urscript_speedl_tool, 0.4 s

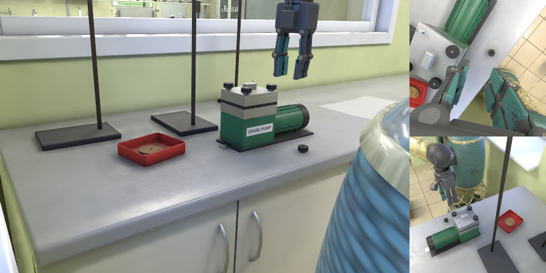R 205 113 831, -1 100 1, 78 2 -63, 38. Camera 320, 1 32 95, 100 -2 0

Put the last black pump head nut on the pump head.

speedl(in_tool([0.054, 0.090, 0.136, 0.02, -0.01, -1.99]), a=5)
rq_move(169)
